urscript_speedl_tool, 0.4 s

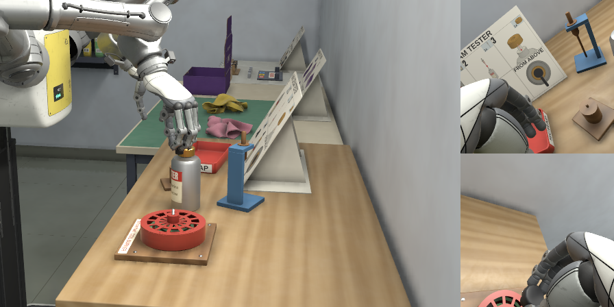R -98 355 1266, 0 100 0, 74 0 -67, 21, tips 16 32 134, 25 70 135, 7 69 135, -11 64 131. L -204 403 1702, 0 100 0, -100 0 4, 33, tips 15 -26 134, 25 -75 135, 6 -75 135, -11 -76 132. Base. Camera 577, 1 29 96, 100 -3 0

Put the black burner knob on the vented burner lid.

speedl(in_tool([-0.063, 0.028, 0.198, 0.01, 0.01, -0.33]), a=5) # right
rq_move(239) # right
set_thumb([0.000, 0.000, 0.000]) # right
set_index([0.000, 0.000, 0.000]) # right
set_middle([0.000, 0.000, 0.000]) # right
set_ring([0.000, 0.000, 0.000]) # right
speedl(in_tool([0.000, 0.000, 0.000, 0.00, 0.00, 0.00]), a=5) # left
rq_move(173) # left
set_thumb([0.000, 0.000, 0.000]) # left
set_index([0.000, 0.000, 0.000]) # left
set_middle([0.000, 0.000, 0.000]) # left
set_ring([0.000, 0.000, 0.000]) # left
set_base([0.000, 0.000, 0.000])
